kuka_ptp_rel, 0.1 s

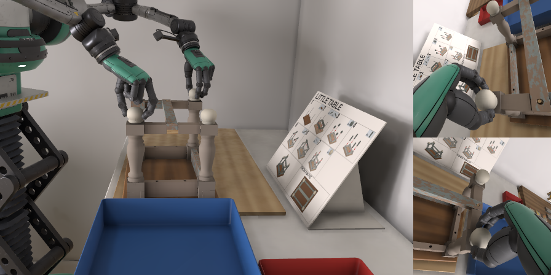R joints 119 46 -121 121 61 -59 83, 472 -106 250, 0 3 -100, 100 7 0, 32, tips 15 23 124, 24 69 125, 7 72 126, -10 42 57, -22 42 52. L joints 113 63 -118 101 101 -42 -7, 526 226 250, 0 1 -100, -76 65 0, 33, tips 17 -21 124, 24 -69 125, 6 -69 125, -10 -43 56, -22 -42 51. Torso joints 324. Base. Camera 855 -970 459, -22 94 -27, 97 24 4

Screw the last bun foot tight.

R: PTP_REL {A1 -0.68, A2 -3.48, A3 0.94, A4 -1.77, A5 1.79, A6 -6.30, A7 9.10}
R: GRIP(17.5)
L: PTP_REL {A1 -5.57, A2 -1.45, A3 6.60, A4 -4.99, A5 5.99, A6 -6.29, A7 -14.51}
L: GRIP(17.8)
